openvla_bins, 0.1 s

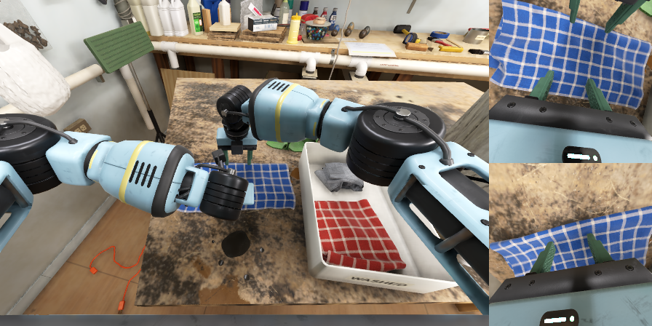R -21 -7 601, 0 64 77, 100 -2 2, 62. L -37 85 519, -1 15 99, 100 -2 2, 62. Base. Head 0 47. Camera 482, 0 -68 -73

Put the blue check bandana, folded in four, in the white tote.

127 130 130 128 128 128 143 131 128 130 128 128 128 143 128 128 128 128 128
